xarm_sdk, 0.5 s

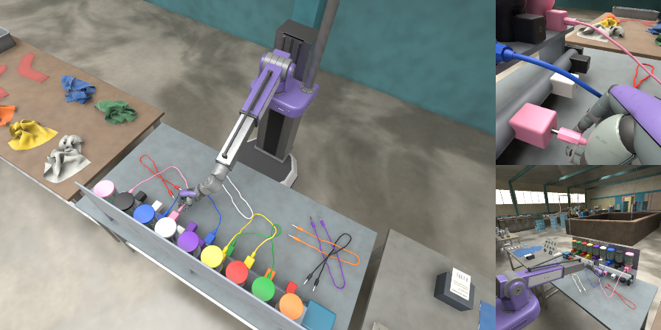R 876 -22 51, 54 2 -84, 4 -100 0, 0, tips 13 38 121, 16 63 122, 6 36 85, -8 31 77, -18 32 69. Base. Camera 1230 507 1309, -50 -26 -83, -54 84 6
arm.set_servo_cartesian([876.0, -21.7, 51.4, 179.9, -33.0, 2.5])
arm.set_gripper_position(0)
arm.move_thumb(13.3, 38.5, 121.3)
arm.move_index(15.7, 62.5, 122.2)
arm.move_middle(6.0, 35.9, 85.1)
arm.move_ring(-8.4, 31.0, 76.8)
arm.move_little(-17.7, 31.8, 68.6)
base.move(0.0, 0.0, 0.0)

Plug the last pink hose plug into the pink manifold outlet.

arm.set_servo_cartesian([890.7, -19.0, 51.6, 179.8, -33.0, 3.0])
arm.move_thumb(19.9, 69.5, 104.2)
arm.move_index(22.7, 27.5, 107.2)
arm.move_middle(7.0, 33.3, 78.9)
arm.move_ring(-8.2, 29.2, 69.6)
arm.move_little(-15.6, 29.9, 60.4)
base.move(-0.2, -0.1, 0.0)
